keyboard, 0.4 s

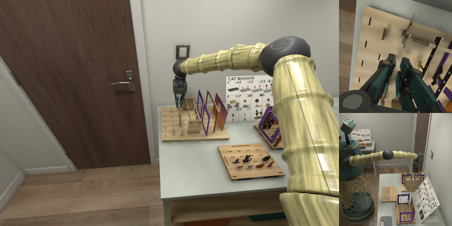R 62 546 805, 0 100 0, 100 0 4, 13. Base. Camera 672, 0 61 79, 100 0 0

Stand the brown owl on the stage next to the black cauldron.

> d1 f10
